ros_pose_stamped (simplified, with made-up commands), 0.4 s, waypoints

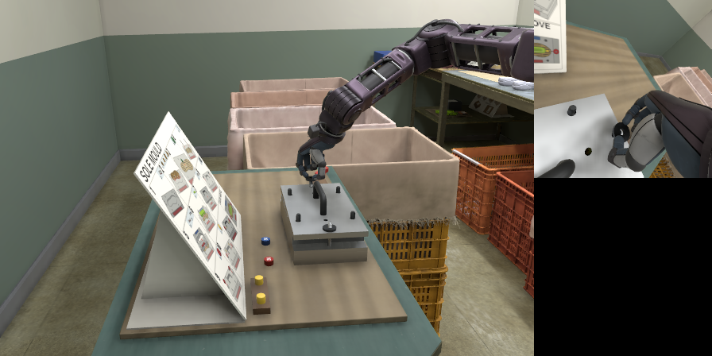R 524 -311 92, -4 9 -100, 74 -67 -9, 11, tips 14 22 90, 14 55 92, 5 36 58, -8 35 51, -18 34 46. Base. Camera 367 758 483, 22 -91 -34, -97 -23 -2
pose: {position: {x: 0.5238, y: -0.3108, z: 0.0917}, orientation: {x: -0.914, y: -0.402, z: -0.002, w: 0.050}}
gripper: {position: 0.0107}
thumb: {thumb_x: 0.0144, thumb_y: 0.0225, thumb_z: 0.0904}
index: {index_x: 0.0145, index_y: 0.0552, index_z: 0.0915}
middle: {middle_x: 0.0052, middle_y: 0.0363, middle_z: 0.0580}
ring: {ring_x: -0.0082, ring_y: 0.0349, ring_z: 0.0507}
little: {little_x: -0.0176, little_y: 0.0340, little_z: 0.0461}
base: {forward: 0.0000, left: 0.0000, turn_left: 0.000}

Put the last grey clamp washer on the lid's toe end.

pose: {position: {x: 0.5236, y: -0.3115, z: 0.0827}, orientation: {x: -0.914, y: -0.402, z: -0.002, w: 0.050}}
gripper: {position: 0.0080}
thumb: {thumb_x: 0.0143, thumb_y: 0.0240, thumb_z: 0.0896}
index: {index_x: 0.0149, index_y: 0.0528, index_z: 0.0907}
middle: {middle_x: 0.0052, middle_y: 0.0363, middle_z: 0.0586}
ring: {ring_x: -0.0082, ring_y: 0.0349, ring_z: 0.0505}
little: {little_x: -0.0172, little_y: 0.0340, little_z: 0.0460}
base: {forward: 0.0001, left: -0.0002, turn_left: 0.000}
